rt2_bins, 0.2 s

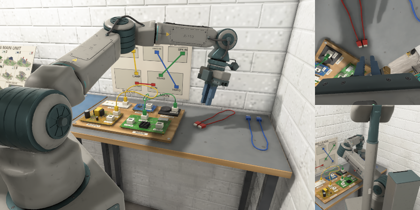R 609 0 916, -24 5 -97, -17 -99 0, 14. Base. Camera 21 -413 1204, 59 70 -40, 76 -65 -1

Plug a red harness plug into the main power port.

0 128 128 128 128 128 128 223 151 128 128
